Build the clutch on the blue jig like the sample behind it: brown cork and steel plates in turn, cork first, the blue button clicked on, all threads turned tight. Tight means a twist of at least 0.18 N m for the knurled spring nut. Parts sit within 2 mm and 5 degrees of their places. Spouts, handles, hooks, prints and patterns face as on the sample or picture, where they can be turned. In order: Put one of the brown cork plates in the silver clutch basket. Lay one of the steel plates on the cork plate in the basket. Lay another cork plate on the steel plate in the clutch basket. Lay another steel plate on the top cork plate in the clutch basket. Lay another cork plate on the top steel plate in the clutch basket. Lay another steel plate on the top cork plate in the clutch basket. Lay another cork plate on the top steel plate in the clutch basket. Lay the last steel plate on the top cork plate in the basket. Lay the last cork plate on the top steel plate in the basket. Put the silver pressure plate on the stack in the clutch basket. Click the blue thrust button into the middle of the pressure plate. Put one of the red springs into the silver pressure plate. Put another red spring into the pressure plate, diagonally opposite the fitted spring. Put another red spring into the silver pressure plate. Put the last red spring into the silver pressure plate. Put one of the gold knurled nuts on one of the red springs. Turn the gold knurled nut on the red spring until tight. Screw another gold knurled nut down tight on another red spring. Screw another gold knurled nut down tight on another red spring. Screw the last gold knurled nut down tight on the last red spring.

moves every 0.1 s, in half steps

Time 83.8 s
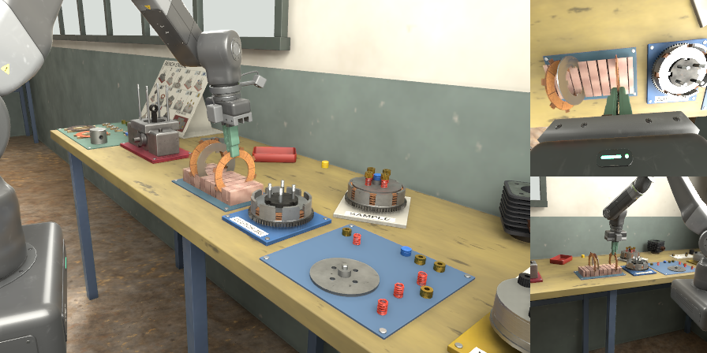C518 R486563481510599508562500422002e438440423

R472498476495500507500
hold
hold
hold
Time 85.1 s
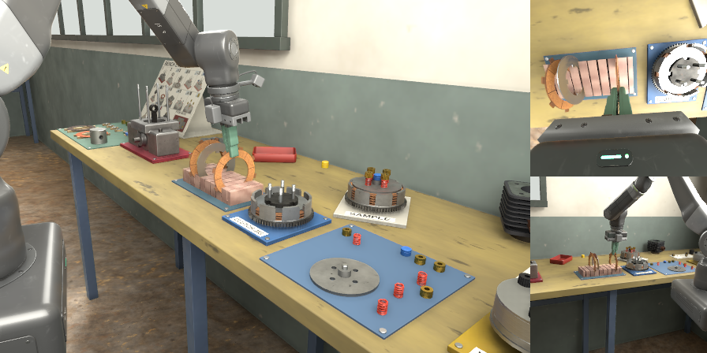C518 R486563480511599509562500422002e438439423

hold
R473498478493500508500
hold
R473498478493500508500
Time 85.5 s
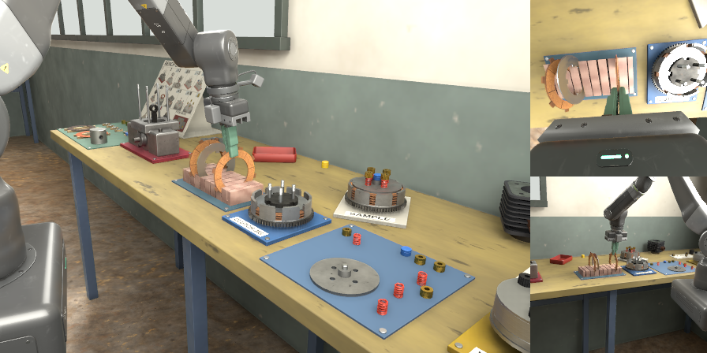C518 R485563480512599509562500422002e438439422

hold
R475498477493500508500
hold
R473498478495500507500
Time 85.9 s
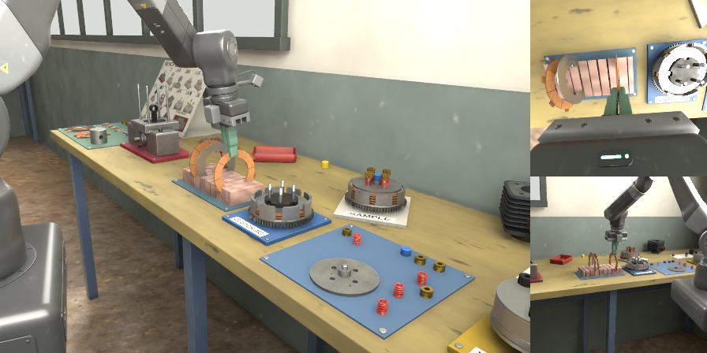C518 R485563480512599510562500422002e437439422

hold
R473498478
hold
hold
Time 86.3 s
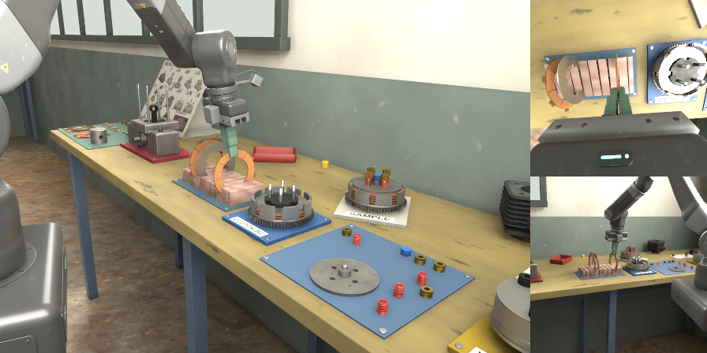C518 R485563480512599510562500422002e437438422

hold
hold
R475498477493500508500
hold
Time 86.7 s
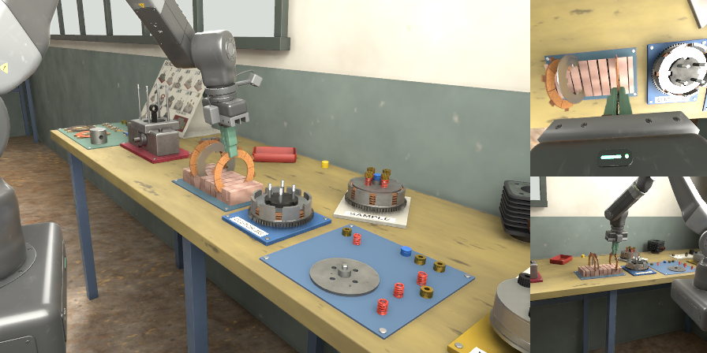C518 R485563480513599511562500422002e437438422

hold
R473498478493500508500
hold
hold
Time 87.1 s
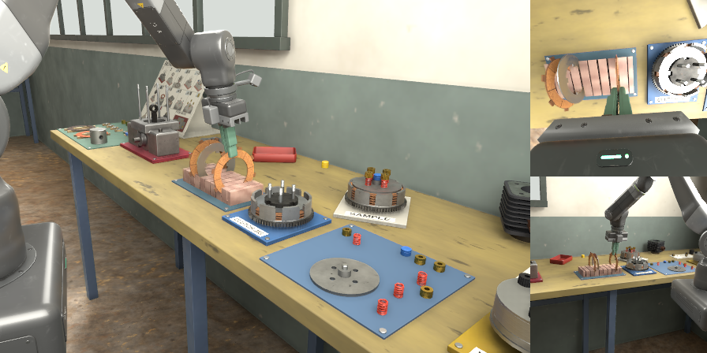C518 R485563480513598511562500422002e437438422

R475498477493500508500
hold
hold
R475498477493500508500
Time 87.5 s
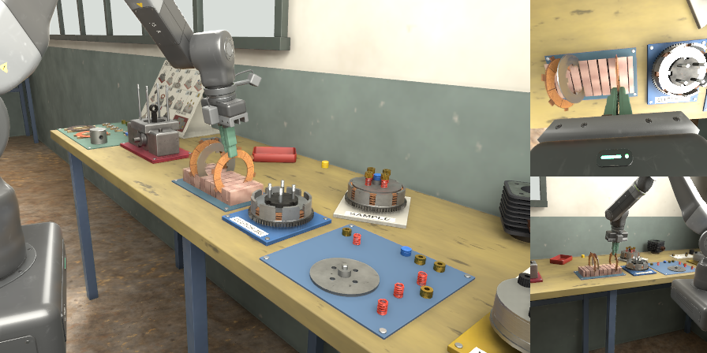C518 R485563480514598511562500422002e437438422

hold
hold
R473498478493500508500
hold
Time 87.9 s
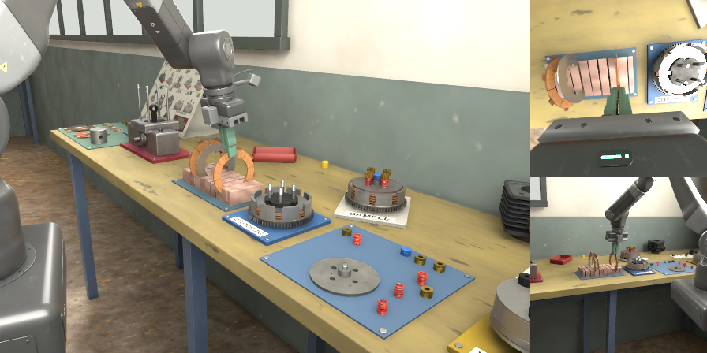C518 R485563480514598512562500422002e436438421

R475498477493500508500
hold
R475498477
R475498477493500508500
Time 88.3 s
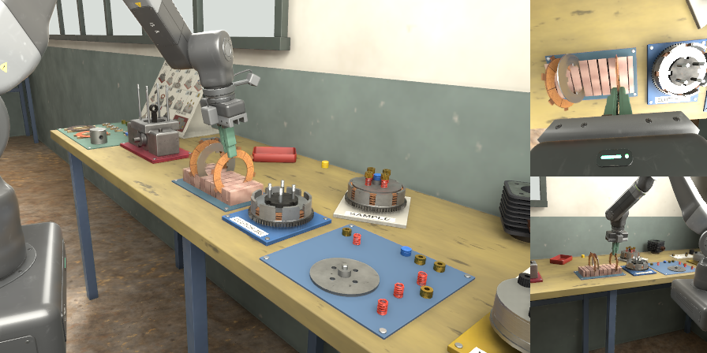C518 R485563480515598512562500422002e436438421

hold
hold
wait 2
R475498477
R475498477493500508500
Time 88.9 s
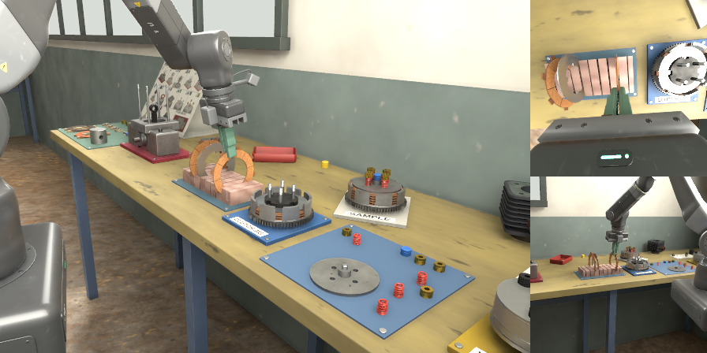C518 R484563479515598512562500422002e436438421

hold
hold
hold
R475500477493500508500
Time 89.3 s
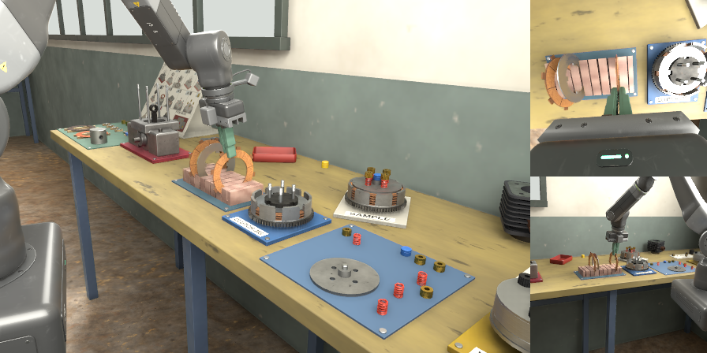C518 R484563479515598513562500422002e436437421

hold
hold
hold
R475500477492500506500
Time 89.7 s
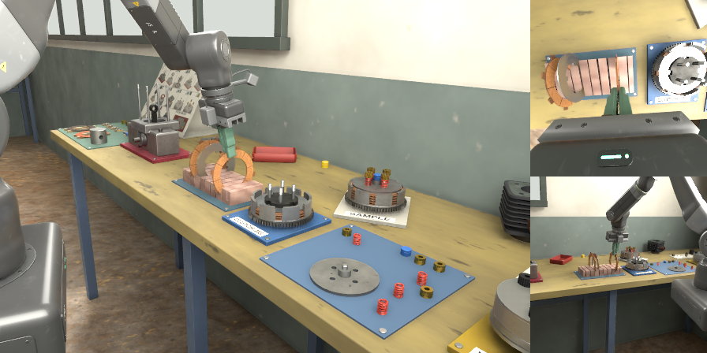C518 R484563479516598513562500422002e436437421

hold
hold
R475500477493500508500
hold
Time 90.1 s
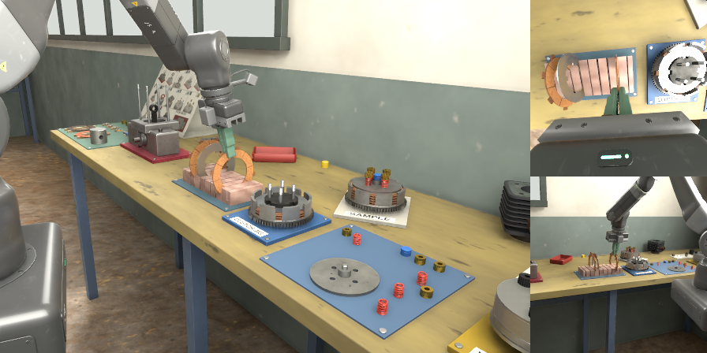C518 R484563479516598513562500422002e436437421

R475500477493500508500
hold
R475500477493500508500
hold
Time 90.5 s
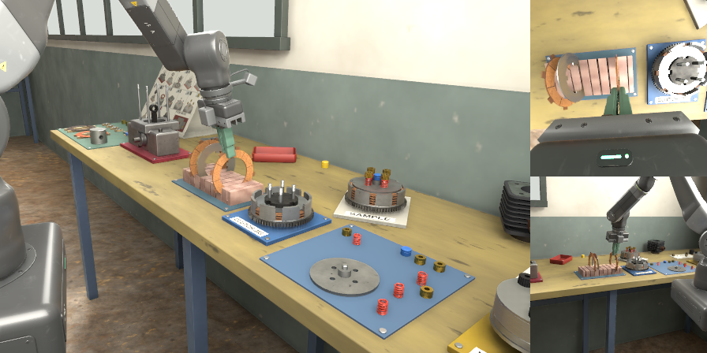C518 R484563479517598514562500422002e435437421

hold
R475500477493500508500
hold
hold
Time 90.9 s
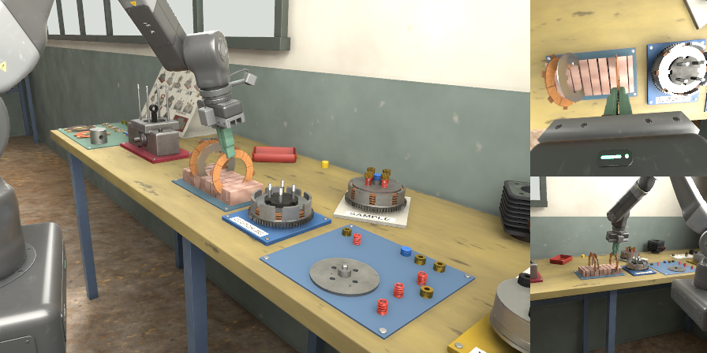C518 R484563479517598514562500422002e435437421

hold
R475500477493500508500
hold
hold
hold
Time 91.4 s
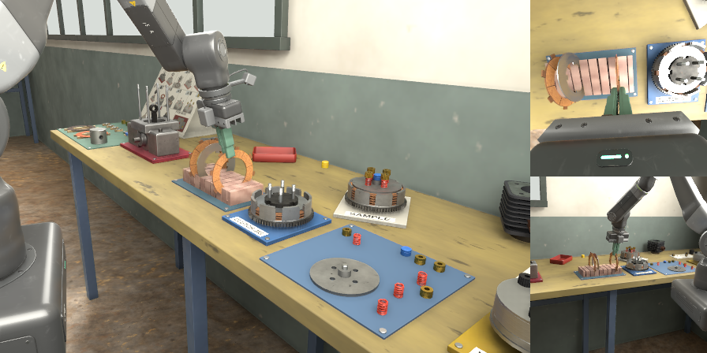C518 R484563479517597514562500422002e435437420

R475500477493500508500
hold
hold
R475500477492500506500
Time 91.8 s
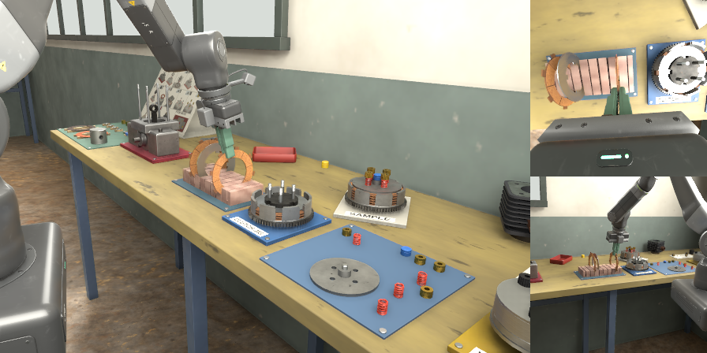C518 R484563479518597515562500422002e435437420

hold
hold
R475500477493500508500
hold
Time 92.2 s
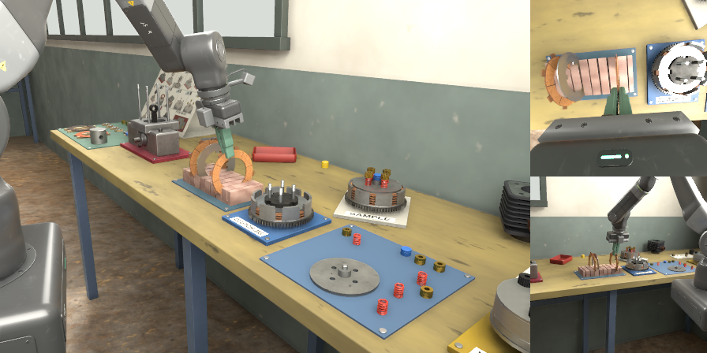C518 R483563479518597515562500422002e435437420

R475500477493500508500
hold
hold
R475500477493500508500
hold
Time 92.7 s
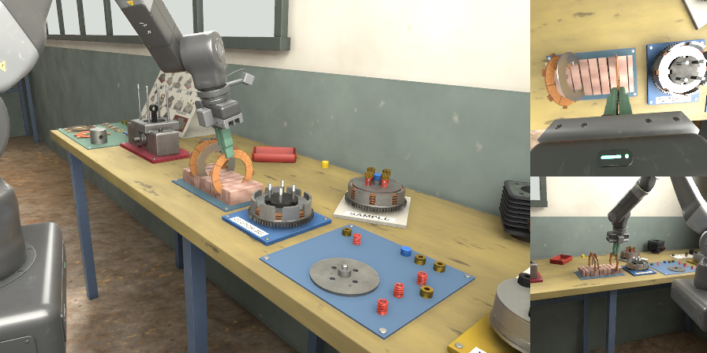C518 R483563479519597515562500422002e435436420

hold
R475500477493500508500
hold
R473500478492500506500
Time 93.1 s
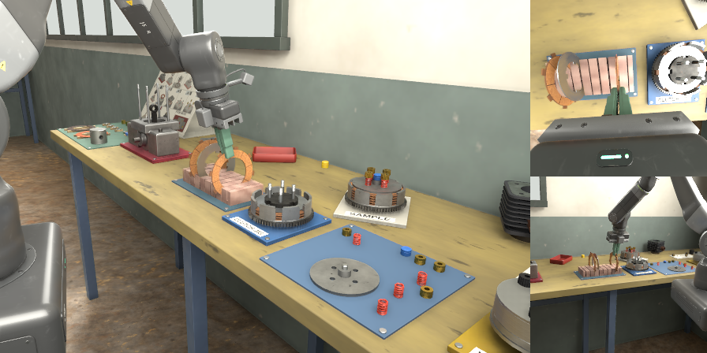C518 R483563478519597516562500422002e435436420

hold
R473500478495500507500
hold
hold
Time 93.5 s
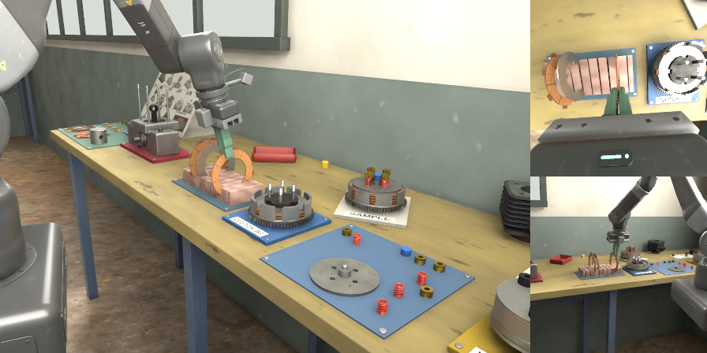C518 R483563478520597516562500422002e434436420

hold
hold
R475500477
hold
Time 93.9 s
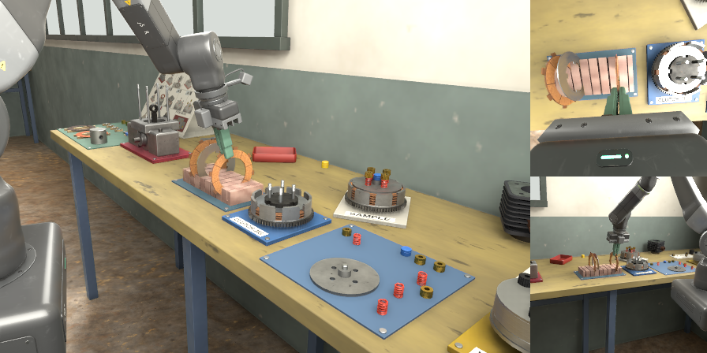C518 R483563478520597517562500422002e434436420

R475502477492500506500
hold
hold
R473502478495500507500
